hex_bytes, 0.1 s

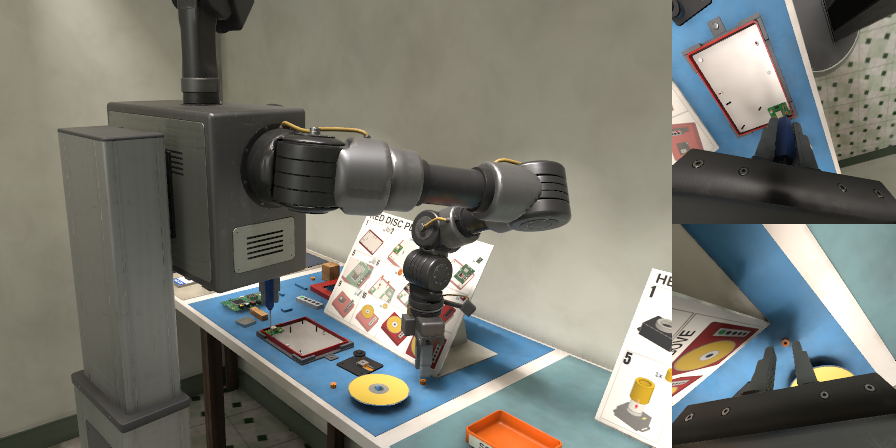R 180 585 1106, 0 100 0, 14 0 -99, 24. L -152 515 1311, 0 100 1, -100 0 -6, 19. Base. Camera 622, 0 25 97, 100 -1 0

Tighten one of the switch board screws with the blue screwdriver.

800800800800800800C8B7FF7FF7DF7FF8007E2FF9800800800
